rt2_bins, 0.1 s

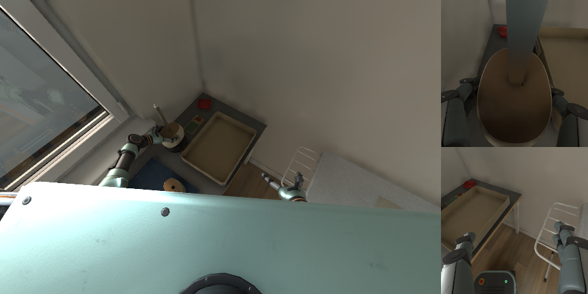R 301 -241 273, 77 3 -63, 3 -100 -1, 126, tips 0 -75 146, 12 74 147, -12 74 147. L 559 342 126, 66 -40 -64, -52 -86 0, 100, tips 0 57 146, 12 -58 147, -12 -62 148. Base. Head 4 64. Camera 112 5 897, 44 3 -90, 7 -100 0

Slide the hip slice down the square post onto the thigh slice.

0 128 128 128 128 128 128 0 128 128 128 128 128 128 128 128 128 128 128 128 128 128 128 48 128 130 128 128 127 128 128 127 128 128 128 128 128 128
